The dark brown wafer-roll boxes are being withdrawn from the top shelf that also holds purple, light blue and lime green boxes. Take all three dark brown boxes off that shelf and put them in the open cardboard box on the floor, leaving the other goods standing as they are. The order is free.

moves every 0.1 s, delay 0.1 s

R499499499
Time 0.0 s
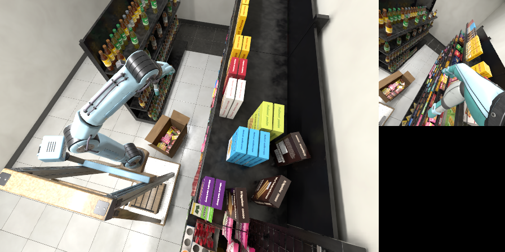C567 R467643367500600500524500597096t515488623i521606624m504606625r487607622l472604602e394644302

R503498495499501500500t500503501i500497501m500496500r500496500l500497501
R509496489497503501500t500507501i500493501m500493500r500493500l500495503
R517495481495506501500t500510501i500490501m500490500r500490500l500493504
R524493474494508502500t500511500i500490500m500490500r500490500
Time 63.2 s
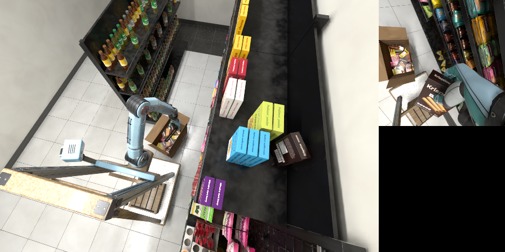C567 R460828391450582473583555512031t515522624i520569625m504567625r488567621l473584609e428689362

R499526499e499526503
R499527499e500526504
R499526499e500525503
R499524500e499524503
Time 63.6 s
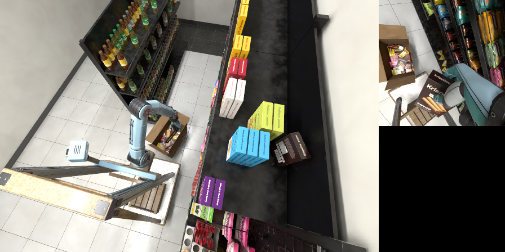C567 R460838391450582473583555512031t515522624i520569625m504567625r488567621l473584609e428698364

R500523500e499523502
R500524499e499524503
R500524499e499524503
R499525499e499525503
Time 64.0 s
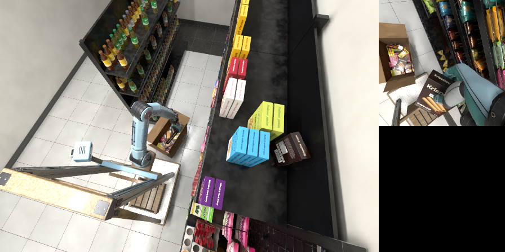C567 R460847391450582473583555512031t515522624i520569625m504567625r488567621l473584609e428707365

R499525499e499525503
R499526499e500525503
R499525499e500525503
R500525499e499525503
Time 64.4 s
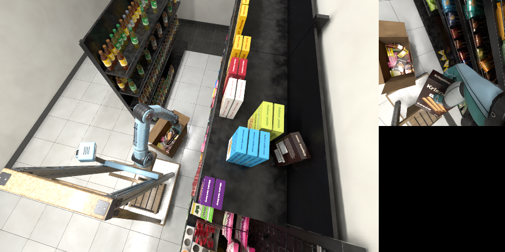C567 R460856391450582473583555512031t515522624i520569625m504567625r488567621l473584609e428716366

R500525499e499525503
R499524499e499525502
R499525499e499525503
R499526499e499525504
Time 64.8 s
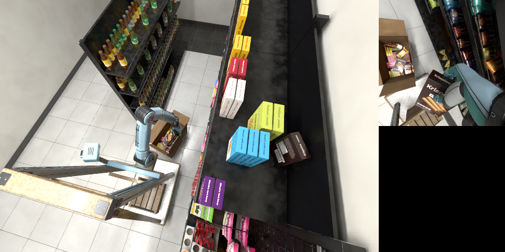C567 R460865391450582473583555512031t515522624i520569625m504567625r488567621l473584609e428725367

R500525500t501516497i500493499m500496499r501497499l500499500e499525504
R500524500e499524503
R500523499e498523502
R499521499e498523500
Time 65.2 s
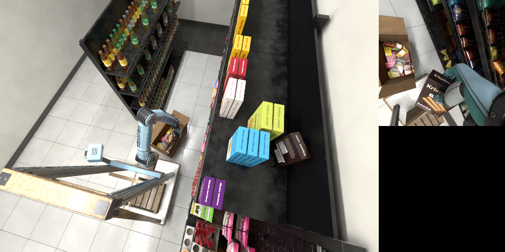C567 R460874391450582473583555512031t516522625i520569625m504567625r488566621l473583609e427733368

R499518499e496521497
R499513499e497516498
R499509499e497511500
hold
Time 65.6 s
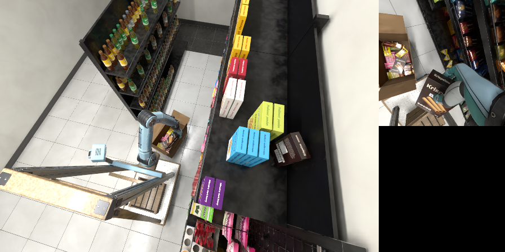C567 R460882391450582473583555512031t516522625i520569625m504567625r488566621l473583609e426741368

hold
R500500499
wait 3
R499501500
R499506500e498506503
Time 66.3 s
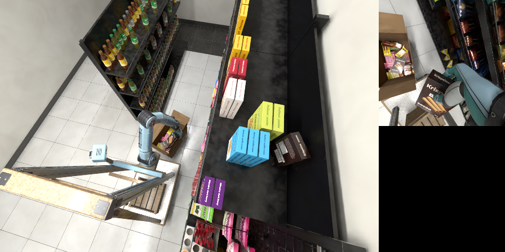C567 R460883391450582473583555512031t516522625i520569625m504567625r488566621l473583609e426742368

R499514500e497515504
R500522500e497523506
R500529500e499528509
R500531500t499515496i500492498r500498499l500499500e500529509
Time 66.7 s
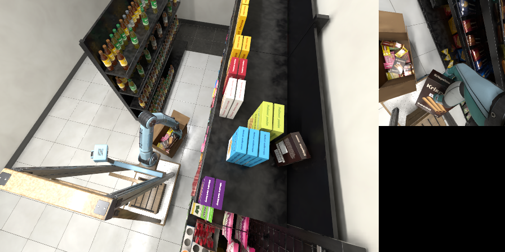C567 R460889391450582473583555512031t516522625i520569625m504567625r488566621l473583609e425746370

R499530500e500528508
R500526499e499526505
R500525499e498525504
R499523499e497524502
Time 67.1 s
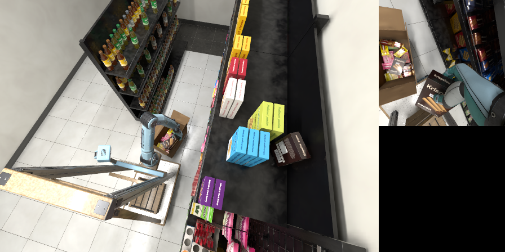C567 R460899391450582473583555512031t515522624i521569625m504567625r488567621l473582609e426756373

R499518499e495521498
R499509498e495513497
hold
hold
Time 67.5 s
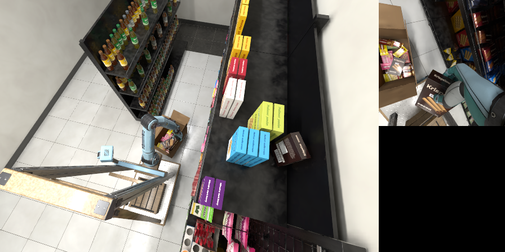C567 R460905391450582473583555512031t515522624i521569625m504567625r488567621l473582609e424764373

hold
R497508504500498501500
R493517509500497503500
R489526514500495505500
